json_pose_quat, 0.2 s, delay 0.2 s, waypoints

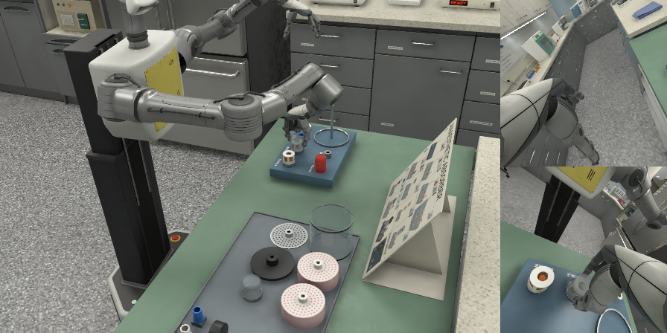R 539 72 87, 0 1 -100, -91 41 1, 26, tips 14 21 134, 16 80 135, 7 47 77, -11 44 69. L 443 540 274, -1 -1 -100, -93 -36 1, 104, tips 9 10 133, 25 -112 135, 7 -113 135, -11 -113 131. Base. Camera 888 -1304 954, -29 77 -56, 95 31 -7
{"right": {"position": [0.539, 0.072, 0.087], "rotation": [0.000, 0.541, -0.841, -0.003], "gripper": 0.026, "thumb": [0.014, 0.021, 0.134], "index": [0.016, 0.080, 0.135], "middle": [0.007, 0.047, 0.077], "ring": [-0.011, 0.044, 0.069]}, "left": {"position": [0.443, 0.540, 0.274], "rotation": [0.004, 0.825, -0.565, -0.001], "gripper": 0.104, "thumb": [0.009, 0.010, 0.133], "index": [0.025, -0.112, 0.135], "middle": [0.007, -0.113, 0.135], "ring": [-0.011, -0.113, 0.131]}, "base": [0.000, 0.000, 0.000]}

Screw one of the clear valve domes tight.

{"right": {"position": [0.540, 0.073, 0.087], "rotation": [0.000, 0.263, -0.965, 0.001], "gripper": 0.011, "thumb": [0.014, 0.032, 0.132], "index": [0.017, 0.067, 0.133], "middle": [0.007, 0.047, 0.073], "ring": [-0.011, 0.044, 0.064]}, "base": [0.000, 0.001, 0.000]}
